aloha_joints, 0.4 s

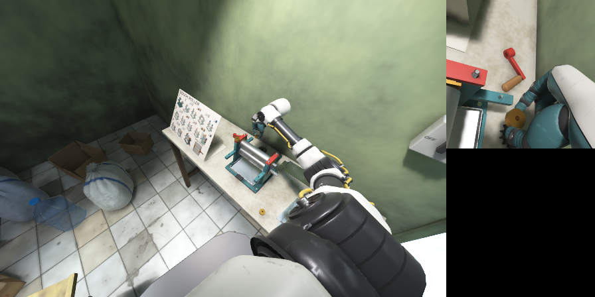R joints 14 53 87 49 -73 9, 460 -548 165, -14 5 -99, 97 -19 -14, 11, tips 15 28 124, 15 64 126, 6 45 62, -10 43 56, -22 42 51. Torso joints 448. Base. Head -34 47. Camera 57 -51 720, 56 -38 -73, -56 -83 0
[0.243, 0.934, 1.515, 0.860, -1.280, 0.158, 0.12, 0.015, 0.028, 0.124, 0.015, 0.064, 0.126, 0.006, 0.045, 0.062, -0.010, 0.043, 0.056, -0.022, 0.042, 0.051, 0.448, 0.000, 0.000, 0.000, -0.594, 0.820]

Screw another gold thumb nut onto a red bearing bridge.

[0.295, 0.838, 1.778, 0.556, -1.502, 0.554, 0.00, 0.016, 0.040, 0.121, 0.017, 0.053, 0.122, 0.006, 0.045, 0.062, -0.010, 0.044, 0.055, -0.021, 0.041, 0.051, 0.448, 0.000, 0.000, 0.000, -0.592, 0.819]
